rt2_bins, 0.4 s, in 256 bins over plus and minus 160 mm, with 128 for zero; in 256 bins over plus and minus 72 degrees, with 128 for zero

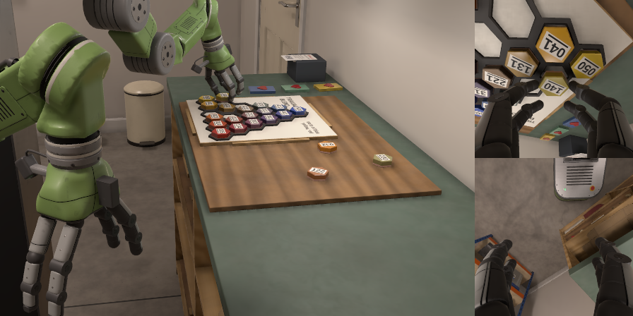R 392 -237 148, 0 0 -100, 0 100 0, 126, tips 18 -74 147, 18 74 147, -18 74 147, -18 -74 147. L 64 758 60, 14 32 -94, -92 39 0, 45, tips 18 30 147, 18 -31 147, -18 -25 146, -18 25 146. Base. Camera 810 -674 554, -41 82 -40, 89 45 2

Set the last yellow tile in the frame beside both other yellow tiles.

0 128 128 128 128 128 128 0 128 128 128 128 128 128 128 128 128 128 128 128 128 128 121 128 128 128 161 128 132 129 128 122 129 128 127 128 128 130 128 128 128 128
